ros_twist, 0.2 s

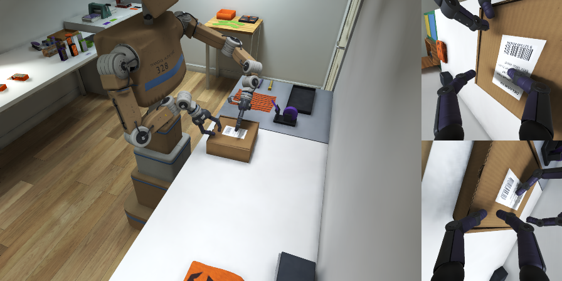R 356 -53 109, 54 29 -79, 69 38 61, 16, tips 0 -17 146, 0 16 147. L 448 0 119, -3 -69 -72, -24 70 -67, 59, tips 0 38 146, 0 -38 147. Base. Camera 731 -1049 947, -29 71 -64, 93 38 0

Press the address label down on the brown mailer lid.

right_twist: {linear: {x: -0.002, y: -0.004, z: 0.002}, angular: {x: 0.00, y: 0.00, z: 0.00}}
right_gripper: {position: 0.016}
right_thumb: {thumb_x: 0.000, thumb_y: 0.000, thumb_z: 0.000}
right_index: {index_x: 0.000, index_y: 0.000, index_z: 0.000}
left_twist: {linear: {x: 0.000, y: 0.000, z: 0.000}, angular: {x: 0.00, y: 0.00, z: 0.00}}
left_gripper: {position: 0.067}
left_thumb: {thumb_x: 0.000, thumb_y: 0.000, thumb_z: 0.000}
left_index: {index_x: 0.000, index_y: 0.000, index_z: 0.000}
cmd_vel: {linear: {x: 0.000, y: 0.000}, angular: {z: 0.00}}
